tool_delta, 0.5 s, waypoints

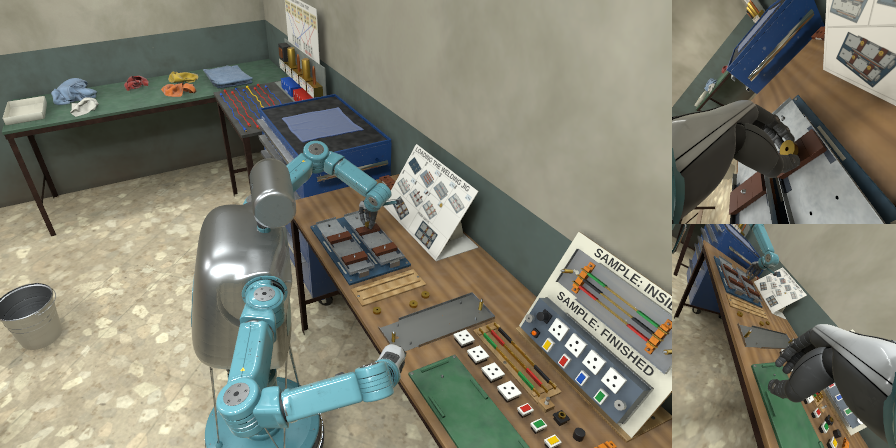R 102 1007 790, 12 97 23, 43 -26 87, 22, tips 15 29 124, 22 65 125, 4 65 125. L 87 1130 1609, -1 100 2, 42 2 -91, 18, tips 15 -30 124, 24 -62 125, 6 -64 125. Base. Camera 1198, -2 57 82, 100 4 0

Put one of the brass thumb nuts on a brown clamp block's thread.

R500500500500500500501t500500500i500500500m500500500 L501499505500501512485t502472489i497515495m500514494 B500500500
